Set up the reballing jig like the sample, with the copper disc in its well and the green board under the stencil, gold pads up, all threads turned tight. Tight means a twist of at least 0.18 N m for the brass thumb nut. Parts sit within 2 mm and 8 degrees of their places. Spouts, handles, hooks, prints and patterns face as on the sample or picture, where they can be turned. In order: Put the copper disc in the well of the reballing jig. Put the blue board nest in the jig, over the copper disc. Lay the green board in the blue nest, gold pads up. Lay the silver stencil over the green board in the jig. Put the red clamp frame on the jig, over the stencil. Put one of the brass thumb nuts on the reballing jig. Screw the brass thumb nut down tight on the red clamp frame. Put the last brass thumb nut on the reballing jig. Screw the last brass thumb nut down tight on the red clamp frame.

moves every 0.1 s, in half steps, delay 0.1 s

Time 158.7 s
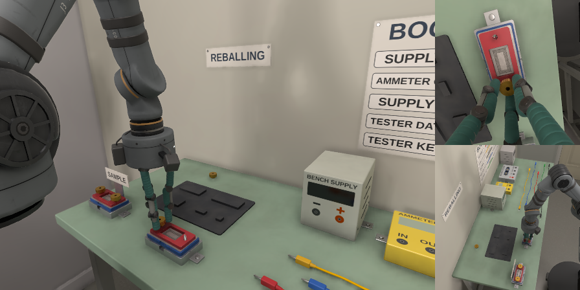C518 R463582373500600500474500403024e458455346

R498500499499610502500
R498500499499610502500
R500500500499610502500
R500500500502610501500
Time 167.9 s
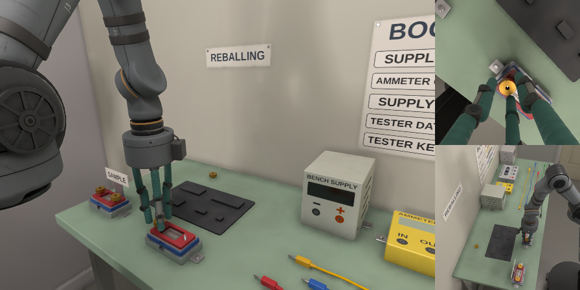C518 R463581373500600500556500583034e457453351

R500500500500392500500
R500500500500392500500
R500500500502390501500
R500500500502390501500
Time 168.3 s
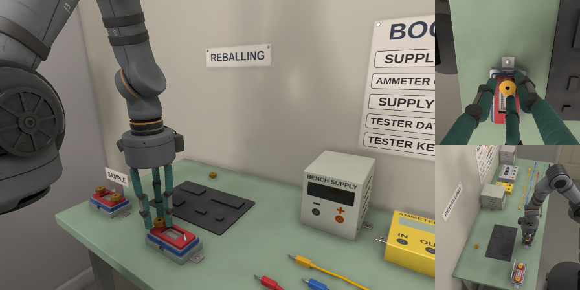C518 R463581373500600500477500597034e457453350

R500500500500392500500
R500500500500392500500
R500500500500390500500
R500500500501390498500
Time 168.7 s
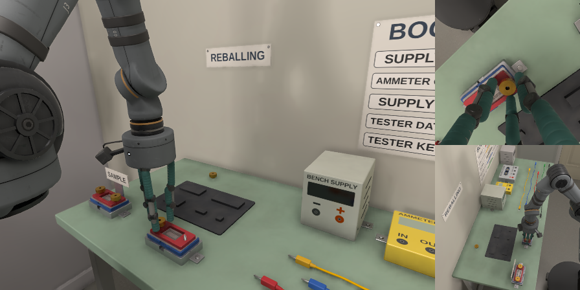C518 R463581373499600500413499549034e457454349

R500500500501390498500
R500500500500392500500
R500500500500392500500
R500500500498390499500
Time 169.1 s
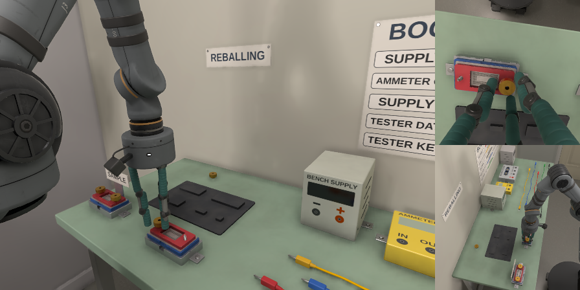C518 R463581373500600501405500468034e457454348

R500500500498390499500
R500500500500392500500
R500500500500392500500
R500500500500390500500
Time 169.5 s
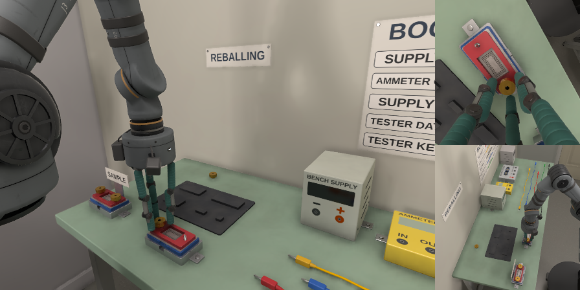C518 R463582373500600500459500409034e458455347

R500500500500390500500
R500500500501392498500
R500500500501392498500
R500500500500390500500
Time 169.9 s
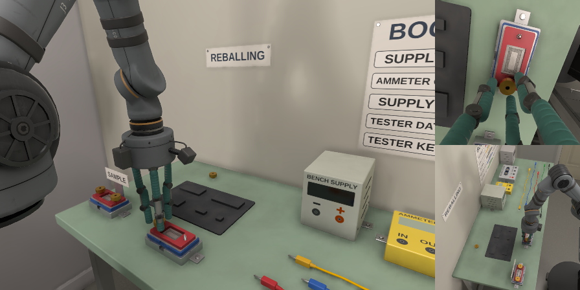C518 R463582373500600500540500408034e458455346

R502500501500406500487
R500500500500484500500e501504492
R500500500500564500500
R500500500500602500500
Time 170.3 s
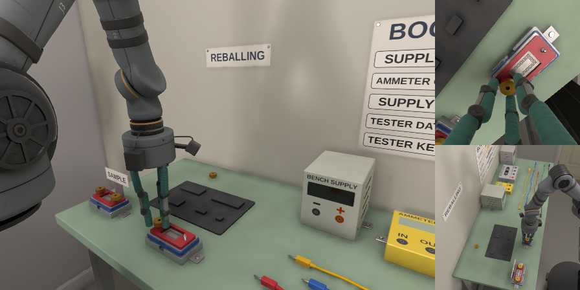C518 R463582373500600500569500428026e458455345

R500500500500610500500
R500500500499610502500
R500500500501610503500
R500500500500610500500
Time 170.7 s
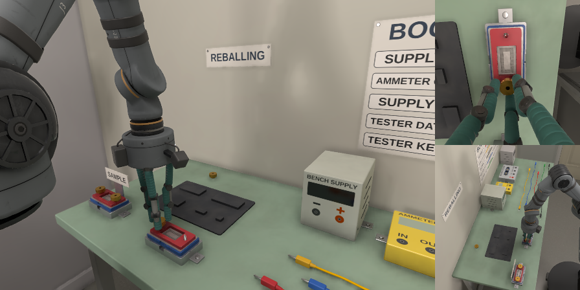C518 R463582373500600500494500400024e458455346

R500500500500610500500
R498500499499610502500
R500500500499608502500
R500500500500608500500
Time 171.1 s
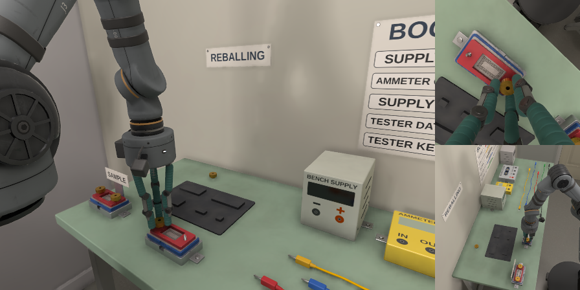C518 R463582373500600500422500437024e458455347

R500500500502610501500
R500500500502610501500
R500498500499610502500
R499498502499610502500
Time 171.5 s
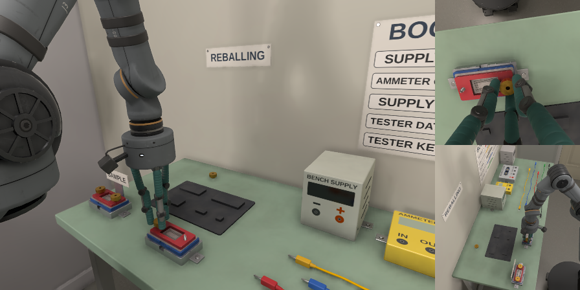C518 R463582373500600500401500515024e457454348

R499498502500610500500
R499498502500608500500
R499498502500608500500
R500498500500608500500
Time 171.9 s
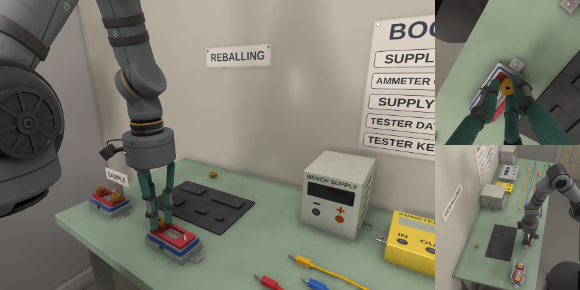C518 R463582373500600500444500583024e457454349

R500498500502610501500
R500498500500610500500
R500498500500608500500e498500499
R500498500500608500500
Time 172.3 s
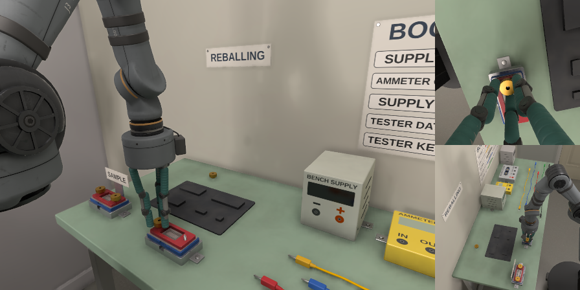C518 R463582373500600500524500597024e457453351

R502498501500610500500
R500498500500610500500
R500498500502610501500
R500498500502608501500
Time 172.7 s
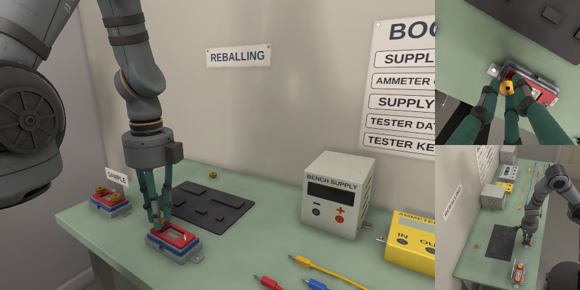C518 R463582373500600500588500548024e457453352

R500498500500602500500
R500498500499564502500
hold
R501498498500502500500
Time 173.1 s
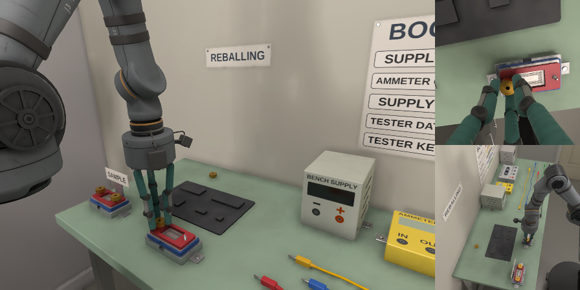C518 R463582373499600500600501491024e457452353

hold
hold
hold
hold
R500498500500454500510
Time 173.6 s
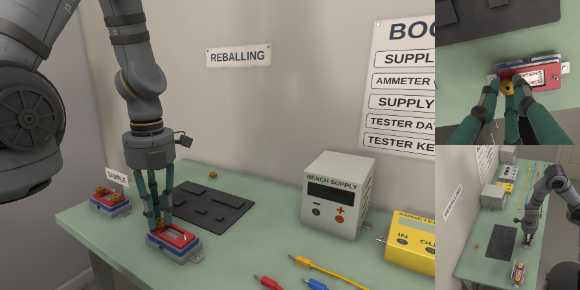C518 R463582373500600500600501491024e457452353

R500498500500408500500
R501498498501392498500
R500500500501392498500
R500500500500390500500
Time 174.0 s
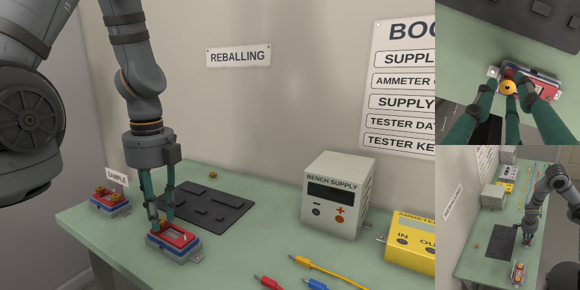C518 R463581373500600500585500553034e457452352

R500500500500390500500
R500500500500390500500
R500500500500392500500
R500500500500392500500
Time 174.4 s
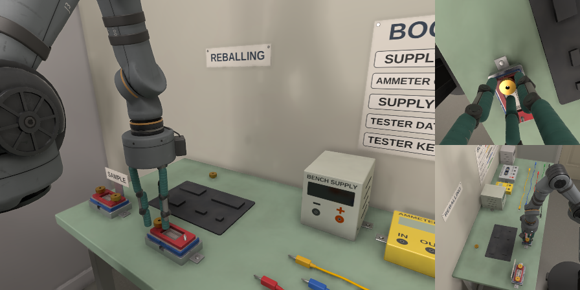C518 R463581373500600500518500598034e457453350

R500500500501392498500
R500500500500390500500
R500500500500390500500
R500500500500392500500
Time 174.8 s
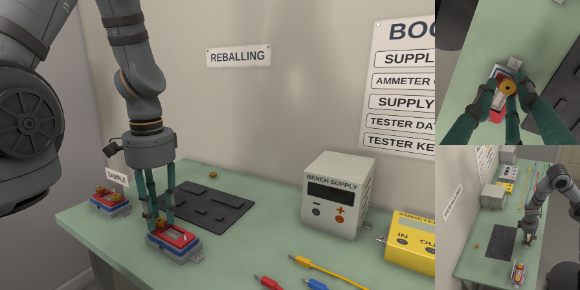C518 R463581373500600500439500579034e457454349

R500500500500392500500
R500500500500390500500
R500500500500390500500
R500500500500392500500
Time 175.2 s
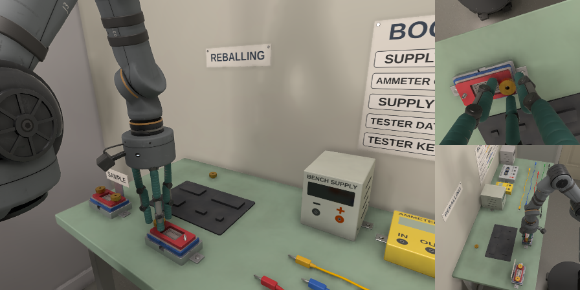C518 R463581373500600500400500509034e457454348

R500500500500392500500
R502500501501390498500
R500500500501390498500
R500500500500390500500
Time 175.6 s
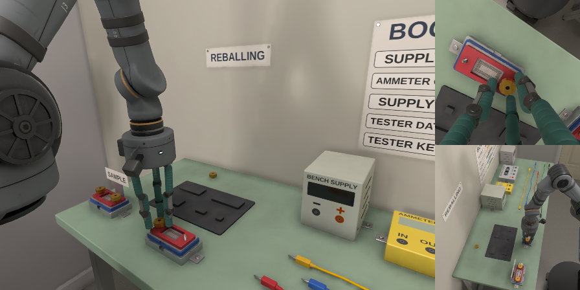C518 R463582373500600501426500432034e458454347

R500500500500392500500
R500500500500392500500
R500500500501390498500
R500500500501390498500
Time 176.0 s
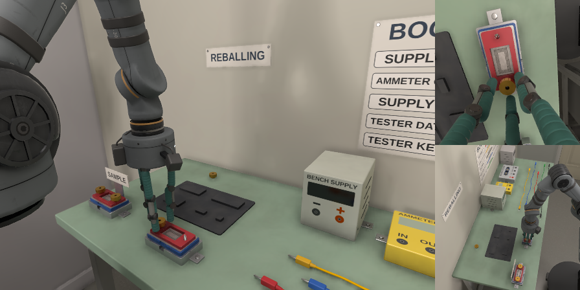C518 R463581373499600500500500400034e458455346

R500500500498390499500
R500500500498392499500
R500500500500406500486
R500500500502482501500
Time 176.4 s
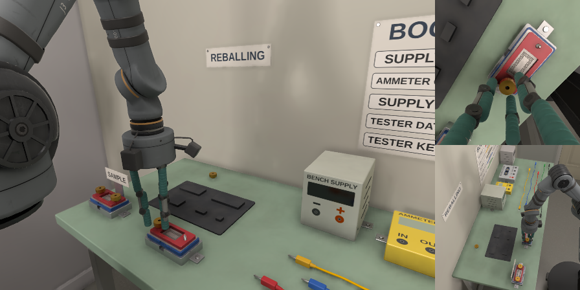C518 R463582373500600500573500431034e458455346

R500500500500566500500e500502494
R500500500500604500500
R500500500500610500500
R500500500500610500500
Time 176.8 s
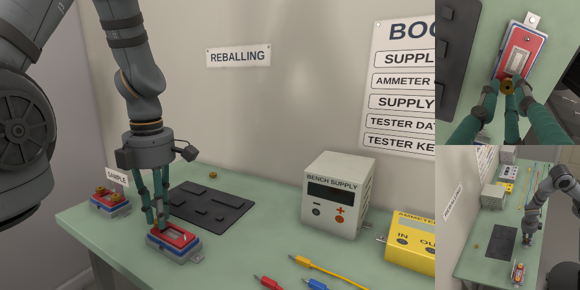C518 R463582373500600500535500406024e458456345

R500500500499610502500
R500500500499610502500
R500500500500610500500
R500500500500610500500
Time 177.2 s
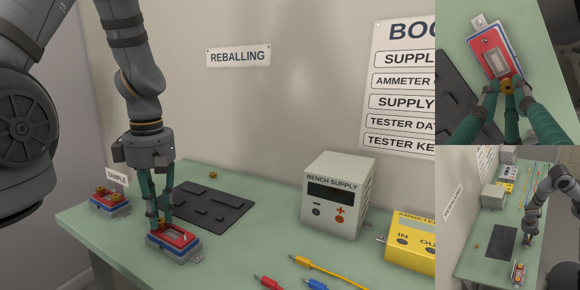C518 R463582373500600500454500411024e458455346

R500500500501610503500
R500500500501608503500
R500500500500608500500
R500500500500610500500
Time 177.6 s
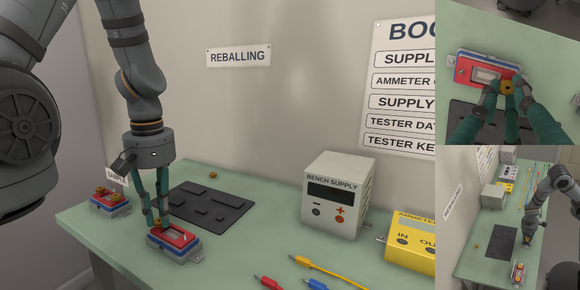C518 R463582373500600500404500473024e458455347

R500500500500610500500
R500500500502608501500
R500498500502610501500
R500498500499610502500
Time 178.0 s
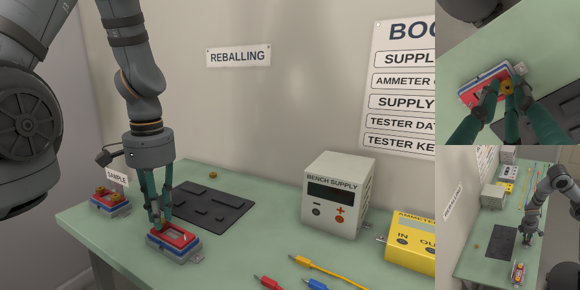C518 R463582373500600500415500553024e457454348

R500498500501608503500
R500498500502608501500
R500498500500606500500
R500500500500496500500
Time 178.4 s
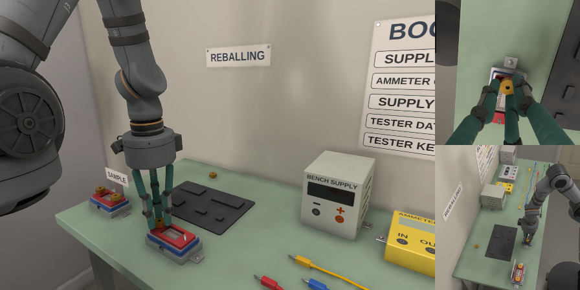C518 R463582373500600500481500598024e457454350

hold
hold
hold
hold
